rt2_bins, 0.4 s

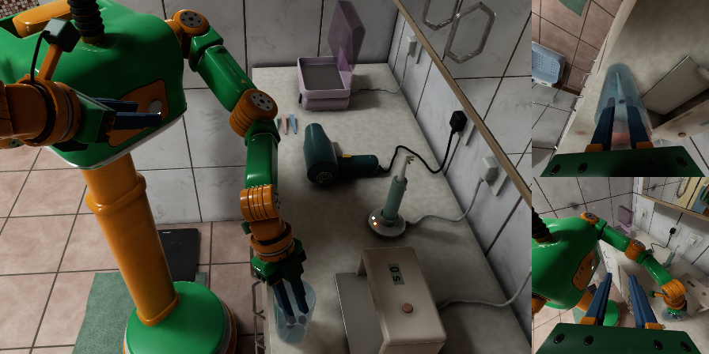R 274 -72 432, -23 79 -57, 97 19 -12, 30. L 513 -5 83, 40 -5 -91, 14 99 1, 19. Camera 718 -309 779, -47 53 -71, 75 66 -1

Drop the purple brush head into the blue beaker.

0 128 128 128 128 128 128 158 128 128 142 128 128 128 194
